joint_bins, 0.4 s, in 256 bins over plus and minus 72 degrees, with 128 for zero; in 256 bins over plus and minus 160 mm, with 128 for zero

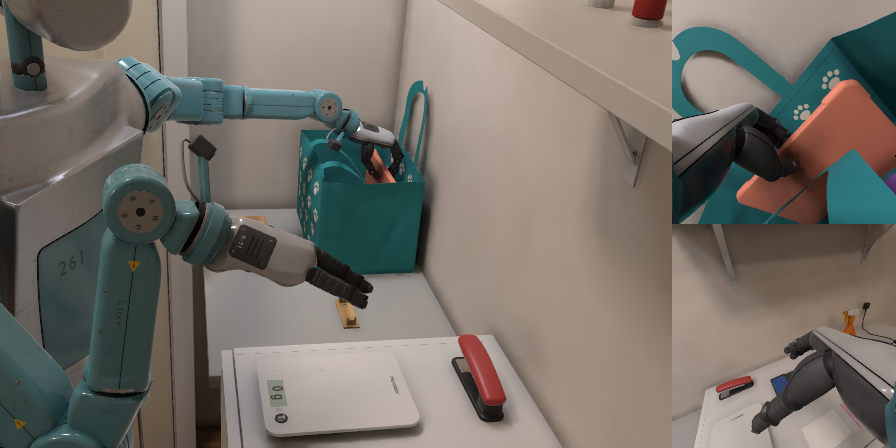R joints 46 2 -20 139 19 -111 73, 470 -46 1097, 24 72 -65, 96 -29 4, 96, tips 15 -12 123, 21 106 124, 4 106 125. L joints -22 69 36 58 84 -31 -24, 363 816 875, 17 25 -95, -85 -44 -27, 18, tips 16 -30 124, 24 -63 126, 6 -63 125. Torso joints 268. Base. Camera 674 -755 1530, -23 87 -44, 96 29 7

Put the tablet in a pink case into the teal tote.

128 128 128 128 128 128 128 255 128 128 128 128 128 128 128 128 128 139 128 121 122 138 136 117 62 128 127 128 128 128 128 128 128 128 128 128 128 128
